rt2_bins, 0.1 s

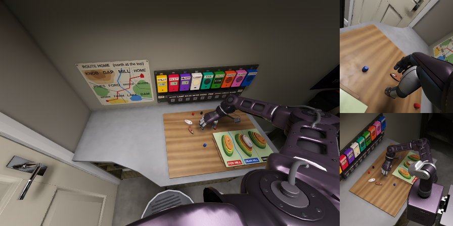R 408 -345 117, -2 -2 -100, 15 99 -2, 48, tips 12 9 104, 18 70 105, 3 70 105, -11 70 102, -23 72 92. Base. Head -17 50. Camera 124 -26 683, 62 -19 -77, -29 -96 0

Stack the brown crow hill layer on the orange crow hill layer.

0 140 139 126 128 127 137 103 128 128 128 128 128 128 128 128 128 128 128 128 128 128 128 128 128 128 128 128
